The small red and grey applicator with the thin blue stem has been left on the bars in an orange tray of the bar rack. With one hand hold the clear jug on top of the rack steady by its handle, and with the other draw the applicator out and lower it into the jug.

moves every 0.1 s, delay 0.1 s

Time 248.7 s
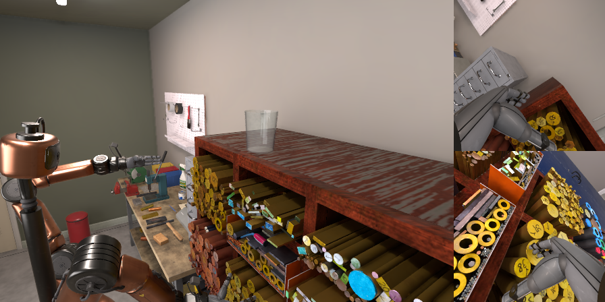C514 R511651419566484574573539444080t513490603i518589604m503590605r489590602e427591370 L413576531593483469465476409081t513510603i518411604m503411605r489410602e300595479

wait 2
Ri501500500r500491501
Rm501500500r500464495
Ri502500500m502500500r502446473
Rr502455456
Rr502478459
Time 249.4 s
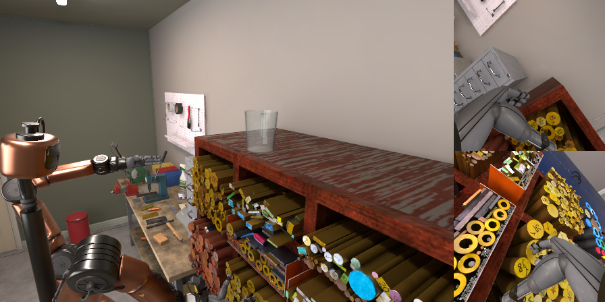C514 R511651418566484574573539444080t513490603i519589604m504590605r489556597e427591370 L413576531593483469465476409081t513510603i518411604m503411605r489410602e300595479

Rr501496477
hold
Rt500501500i500499500m500499500r500500497 Lt500499500i500501500m500501500r500501500
R499500500497501499500t500512501i500485501m500488500 L502500499t500489501i500512501m500512500r500512500
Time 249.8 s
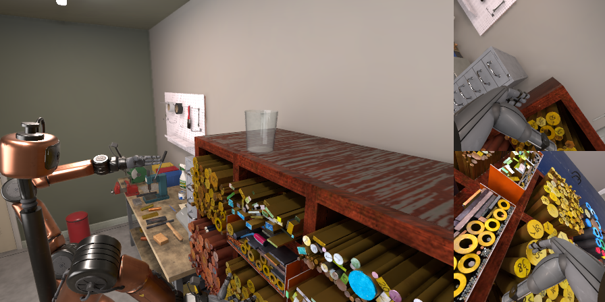C514 R511651418566484574573539444080t513489603i520589604m505590605r492534557e427591370 L413576531593483469465476409081t513510603i518411604m503411605r489410602e300595479

R497500500493502498500 L504501497501500500500i500514501
R494500501488503498500t500514501i500487500m500488500 L507502494502499500500t500486501i500513501m500512500r500512500
R492500501485505497500t500512500i500489500m500488500 L509502493503499501500t500488500i500511500m500512500r500512500
R492501501483505496500t500513500i500488500m500488500 L511503492503499501500t500488500i500511500m500512500r500512500
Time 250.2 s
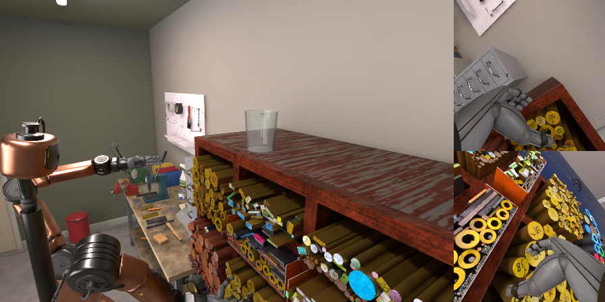C514 R510652419567490573572532438062t513501604i520574605m505578605r491534555e427590371 L414577530594483469466478409063t513499605i518424606m503422605r489422602e300595480

R492501501483505496500t500513500i500488500m500488500 L511503493502498501500t500488500i500510500m500512500r500512500
R493501501483505497500t500512500i500488500m500488500 L511503493502498500500t500489500i500510500m500512500r500512500
R492501501482505497500t500510500i500495500m500488500 L511503493503499500500t500491500i500506500m500505500r500505500
R492500501482505498500t500503500i500495500m500495500 L511502492503499501500t500497500i500505500m500505500r500505500
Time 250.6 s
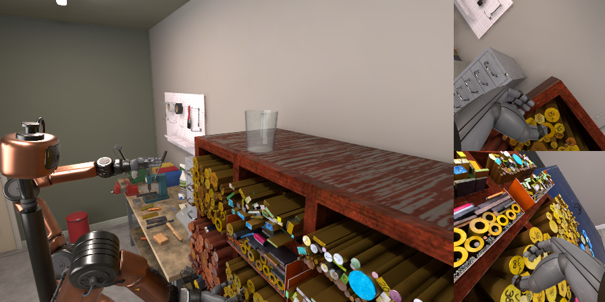C514 R507653419573505569568511427034t513516605i520561605m505564605r491534555e426589372 L419578527594485471468481407036t513485605i518437606m503436605r489436602e302594480

R492500502483505498500t500503500m500496500 L510502493503499501500i500502500m500501500
R493501502483504498500t500503499i500497499m500498499 L511503492502499500500t500495499i500505499m500504499
R493501502482504498500t501512497i499493499m500493498r500500498 L511503492502499500500t500499500i500501500m500501500
R494501503482504499500t500505499i500497499m500497499r500501500 L511502493503499501500t500499500
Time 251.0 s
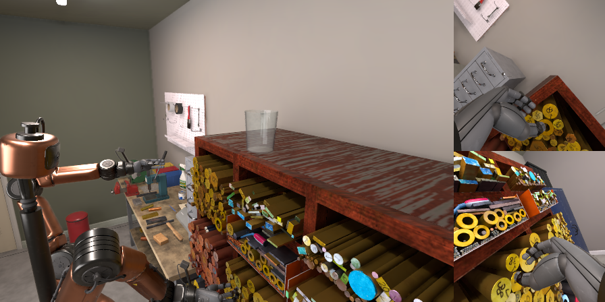C514 R503654420577520560563489423022t513521605i520556605m505557605r491534555e426589375 L424579523595487471469485406027t513481605i518442606m503441605r490441602e304593482

R494500503482504499500t501510498i500495499m500495499r500501498 L510502493503499501500i500498500
R495500503482503499500t499495502i501504501m500503501r500500501 L511503492503499500500
R495501504482502499500 L511503492503499500500
R496501505482502499500i500504501 L511503493502499501500
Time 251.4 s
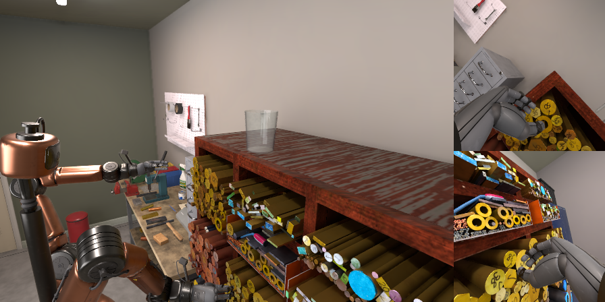C514 R501654421581533548558467426009t513529603i520551604m505552604r491534554e427589377 L429580520595489472471488405026t513480605i518442605m503441605r490441602e306592484

R497501505482501499500t500497500 L511502492502499501500
R498501504482500499500 L511502492503498500500
R498501504482500499500 L511502492503499500500
R497501505482500499500 L510503493503499501500
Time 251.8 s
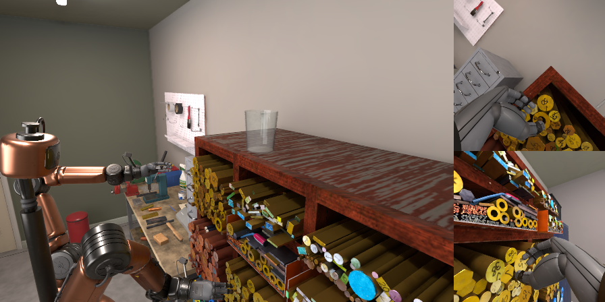C514 R500655422582544537557447437020t512523604i520555605m505556605r491534555e429589380 L434582517596491474473492404026t513480605i518441605m503441605r490441602e310590484

R497502506482499499500 L510503493502499501500
R497501505482498499500 L511503492502499501500
R498501505482498500500 L511503492503499500500
R498502505482498499500 L511502492503499500500
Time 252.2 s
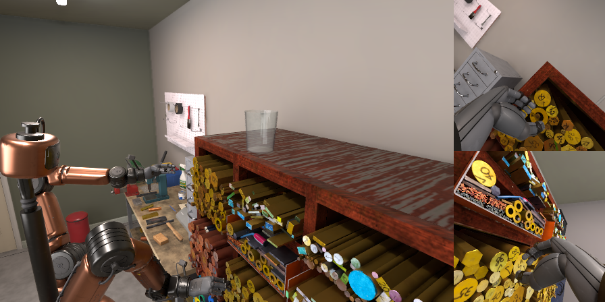C514 R498656424582551524557432454020t513523604i520555605m505556605r491534555e430590383 L438583514597493475474495403026t513480605i518441605m503441605r490441602e314588485

R497502505482498499500 L511502493502499501500
R497502505484499499500 L509502494502499501500
R498501504487499499500 L508502494502499500500
R499500502491499500500 L505501496502499500500
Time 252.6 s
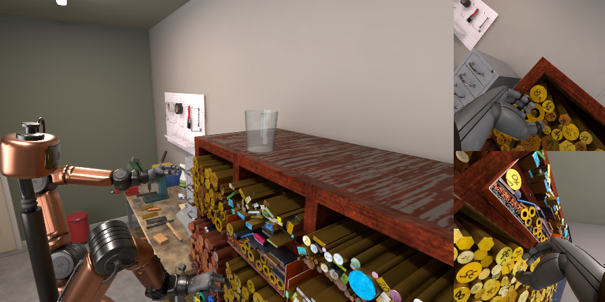C514 R497657426582556512557422475020t513523604i520555605m505556605r491534555e431590385 L443584511597495476476498403026t513480605i518441605m503441605r490441602e318587485

hold
hold
hold
hold
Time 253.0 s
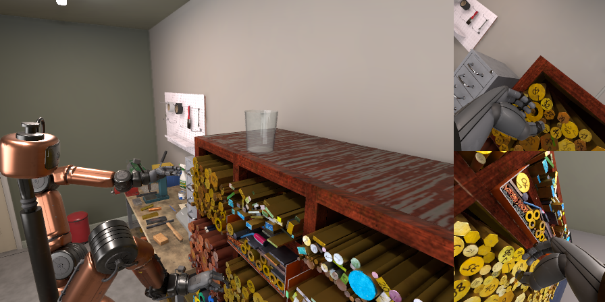C514 R497657426582557508557420482020t513523604i520555605m505556605r491534555e430590385 L444584510597495477477500403026t513480605i518441605m503441605r490441602e319586485

hold
R500497500 L500497500
R499492500e501493500 L500492500e500493500
R499487500e502487501 L500487499e500486501
R500483500e503483502 L499483499e500481501
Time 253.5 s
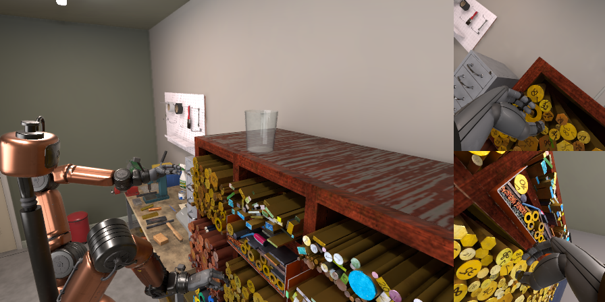C514 R497655426582556508557420481020t513523604i520555605m505556605r491534555e430589385 L444582510597495477477500403026t513480605i518441605m503441605r490441602e319585485

R500480500e501480501 L500480500e500480500
R500475500e498478499 L500475500e500478499
R500473500e496476497 L500473500e500478498
R500474500e497477498 L499474500e500479499
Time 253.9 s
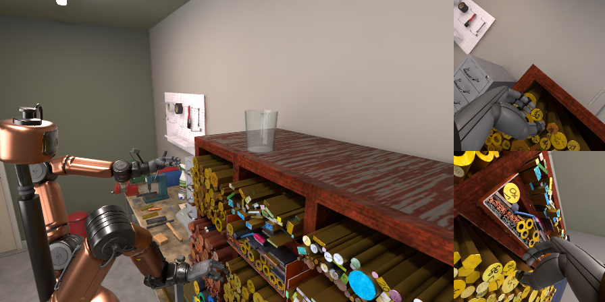C514 R497645427582556508557420481020t513523604i520555605m505556605r491534555e430580385 L445573510597495477477500403026t513480605i518441605m503441605r490441602e319577485

R499478500e499479500 L499477500e500479500
R499479500e500479501 L500479500e500479500
R500479500e501479501 L500479500e500479500
R500478500e501479500 L500479500e500479500
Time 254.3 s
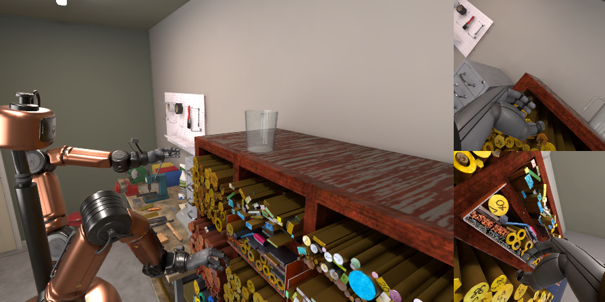C514 R497635427582556509557420481020t513523604i520555605m505556605r491534555e429570384 L444562510597495477477500403026t513480605i518441605m503441605r490441602e319567485

R500480499e502480501 L500480500e500479500
R500479499e501479501 L500479500e500479500
R500478500e500479501 L500478500e500479500
R500479500e501479501 L500479500e500479500
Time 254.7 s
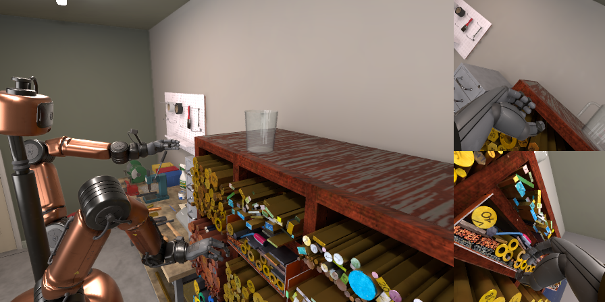C514 R497626426582556508557420481020t513523604i520555605m505556605r491534555e429561384 L444553510597495477477500403026t513480605i518441605m503441605r490441602e319558485

R500479500e501480501 L499479499e500479500
R500479500e501479500 L499478499e500479500
R499478500e500479500 L500478500e500479500
R499479500e500479501 L500479500e500479500
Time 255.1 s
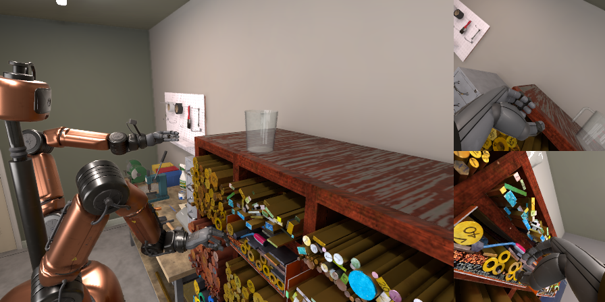C514 R497617427582556508557420481020t513523604i520555605m505556605r491534555e429552384 L444544510597495477477500403026t513480605i518441605m503441605r490441602e319549485

R500478500e500479500 L500479500e500479500
R500478500e500479500 L500478500e500479500
R500479500e501479501 L500478500e500479500
R500479499e501479501 L500478500e500479500
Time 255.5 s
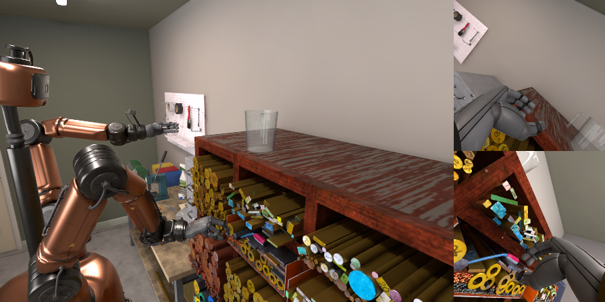C514 R497608427582556508557420481020t513523604i520555605m505556605r491534555e429542384 L444535510597495477477500403026t513480605i518441605m503441605r490441602e319540485

R500478499e500479500 L500478500e500479500
R500480500e501480501 L500480500e500479500
R499484500e505482504 L499485499e500480501
R500489500e505486504 L499490500e500484501
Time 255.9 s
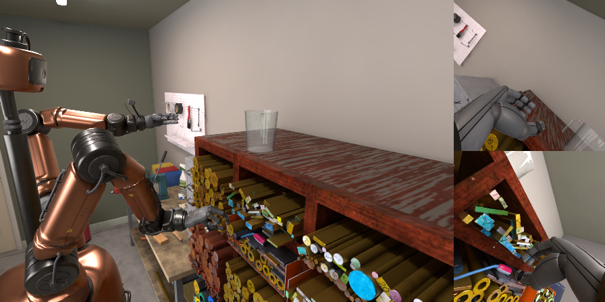C514 R497599426582556508557420481020t513523604i520555605m505556605r491534555e429533384 L444526510597495477477500403026t513480605i518441605m503441605r490441602e319530485

R500494500e503493502 L500493500e500492501
Le500498500
hold
hold
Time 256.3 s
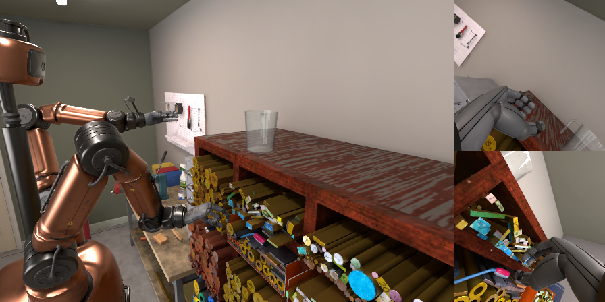C514 R497597427582557508557420481020t513523604i520555605m505556605r491534555e431529385 L444524510597495477477500403026t513480605i518441605m503441605r490441602e319526486

hold
R499502502495500500500t500503500i500499500m500499500 L512501500
R499506503490501500500t501508498i500496499m500496499r500500499 L526503501
R500509505486501500500t500503500i500498500m500499500r501500500 L539505502
